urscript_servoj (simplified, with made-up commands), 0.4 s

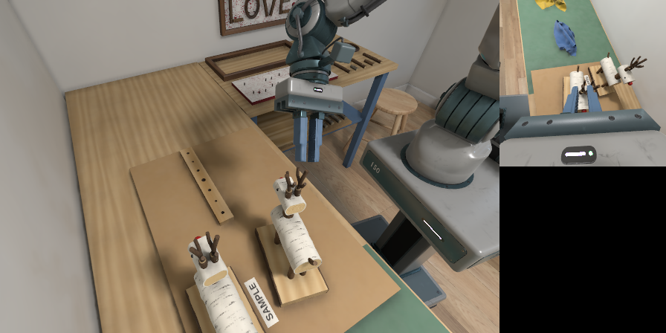R joints -18 11 -45 127 -121 -68 25, 452 6 303, 26 66 -70, 95 -5 30, 16. Torso joints 538. Camera 656 283 619, -23 -65 -72, -94 33 1
servoj([-0.3155, 0.1857, -0.7801, 2.2157, -2.1108, -1.1807, 0.4281])
rq_move(218)
set_torso([0.538])

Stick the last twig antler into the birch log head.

servoj([-0.3086, 0.1722, -0.7877, 2.2046, -2.1337, -1.1968, 0.4432])
